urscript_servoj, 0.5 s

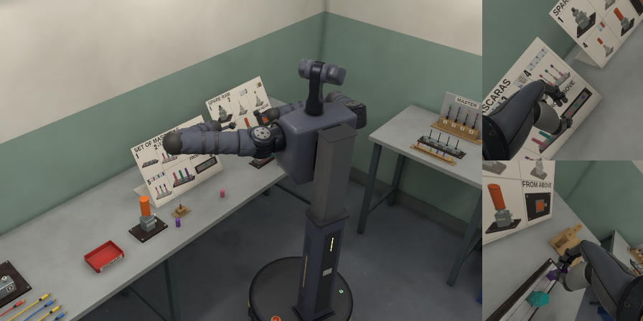R joints 71 26 -94 100 42 -104 128, 529 -133 96, 1 0 -100, 60 -80 1, 7, tips 20 38 122, 24 58 125, 6 62 125, -10 41 59, -21 40 54. L joints 104 72 -123 129 43 -56 75, 469 281 169, 0 -1 -100, -100 0 0, 31, tips 15 -24 125, 24 -70 125, 7 -70 125, -10 -41 66, -22 -39 60. Torso joints 725. Base. Camera -1287 996 1494, 72 -36 -59, -45 -89 0
servoj([1.2451, 0.4527, -1.6455, 1.7444, 0.7261, -1.8195, 2.2340]) # right
rq_move(236) # right
set_thumb([0.020, 0.038, 0.122]) # right
set_index([0.024, 0.058, 0.125]) # right
set_middle([0.006, 0.062, 0.125]) # right
set_ring([-0.010, 0.041, 0.059]) # right
set_little([-0.021, 0.040, 0.054]) # right
servoj([1.8228, 1.2502, -2.1555, 2.2491, 0.7582, -0.9763, 1.3054]) # left
rq_move(173) # left
set_thumb([0.015, -0.024, 0.125]) # left
set_index([0.024, -0.070, 0.125]) # left
set_middle([0.007, -0.070, 0.125]) # left
set_ring([-0.010, -0.041, 0.066]) # left
set_little([-0.022, -0.039, 0.060]) # left
set_torso([0.725])
set_base([0.000, 0.000, 0.0000])

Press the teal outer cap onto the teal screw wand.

servoj([1.2459, 0.4529, -1.6459, 1.7463, 0.7303, -1.8280, 2.2302]) # right
rq_move(165) # right
set_thumb([0.015, 0.023, 0.124]) # right
set_index([0.024, 0.072, 0.126]) # right
set_middle([0.006, 0.072, 0.125]) # right
set_ring([-0.010, 0.040, 0.066]) # right
set_little([-0.021, 0.040, 0.059]) # right
servoj([1.8231, 1.2509, -2.1554, 2.2508, 0.7573, -0.9773, 1.3061]) # left
set_thumb([0.014, -0.024, 0.125]) # left
set_ring([-0.010, -0.040, 0.065]) # left
set_little([-0.021, -0.039, 0.060]) # left
set_base([0.000, 0.000, -0.0003])
